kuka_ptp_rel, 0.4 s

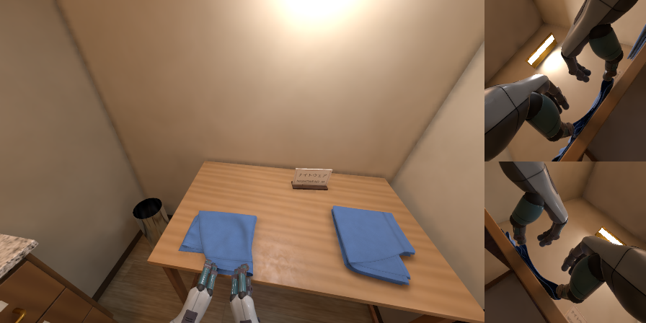R joints 17 35 -71 113 -101 -67 86, 439 -9 51, 95 -8 -31, 32 37 87, 34, tips 21 31 153, 30 85 154, 6 86 154. L joints -18 15 -12 117 6 23 -23, 454 123 49, 93 -6 -36, -30 42 -86, 34, tips 22 -31 154, 30 -85 155, 6 -85 155. Torso joints 522. Base. Head 0 35. Camera 173 0 732, 81 0 -58, 0 -100 0

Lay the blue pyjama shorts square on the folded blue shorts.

R: PTP_REL {A1 -2.26, A2 1.30, A3 2.33, A4 9.19, A5 15.08, A6 3.04, A7 -10.70}
R: GRIP(36.2)
R: SET_thumb({thumb_x 0.5, thumb_y -1.2, thumb_z 0.0})
R: SET_middle({middle_x 0.0, middle_y 0.9, middle_z 0.0})
L: PTP_REL {A1 -2.83, A2 0.36, A3 1.96, A4 9.22, A5 1.85, A6 -17.63, A7 1.16}
L: GRIP(35.8)
L: SET_thumb({thumb_x 0.6, thumb_y 1.5, thumb_z 0.0})
